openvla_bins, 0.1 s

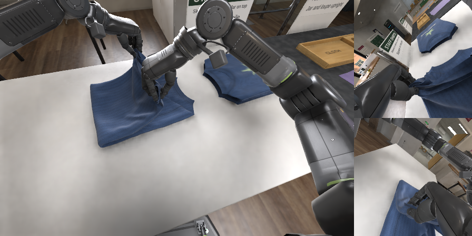R -57 -64 416, -17 59 79, -96 9 -28, 1, tips 14 34 124, 21 50 126, 5 50 127, -13 48 122, -28 49 110. L -148 -235 531, 5 41 91, -82 54 -20, 0, tips 16 -41 125, 22 -54 126, 4 -49 126, -13 -47 122, -28 -49 109. Base. Head -9 46. Camera 450, 3 -57 -82

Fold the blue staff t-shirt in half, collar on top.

134 130 136 128 125 129 1 128 128 128 128 128 128 128 128 128 128 128 128 128 128 128 134 130 136 128 125 128 0 128 128 128 128 128 128 128 128 128 128 128 128 128 128 128 128 128 128 128 128
